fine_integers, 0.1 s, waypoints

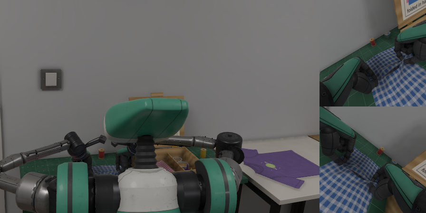R 593 5 790, -3 12 -99, 96 26 0, 0, tips 17 42 118, 17 57 121, 6 44 70, -10 40 62, -21 40 56. L 584 127 794, 0 -28 -96, -100 -1 0, 0, tips 16 -33 123, 18 -45 122, 7 -44 68, -10 -40 61, -21 -40 55. Base. Camera -799 210 1502, 93 -24 -28, -22 -97 8
59329,460,79048,-18449,-24197,-1097,0,1659,4206,11845,1704,5728,12097,649,4372,7044,-1016,4022,6218,-2109,3977,5577,58431,12680,79374,20829,-20597,2917,0,1563,-3264,12329,1790,-4529,12152,659,-4378,6823,-1004,-4007,6091,-2093,-4039,5483,0,0,0

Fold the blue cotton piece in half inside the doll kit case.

59329,460,79448,-18434,-24175,-1044,0,1845,5753,11377,1984,3958,11543,652,4378,6631,-1014,4126,5823,-2109,4007,5294,58431,12680,79374,20857,-20558,2812,0,1663,-4764,11928,1890,-3729,11952,659,-4380,6433,-999,-4105,5723,-2095,-4037,5221,20,-46,-4
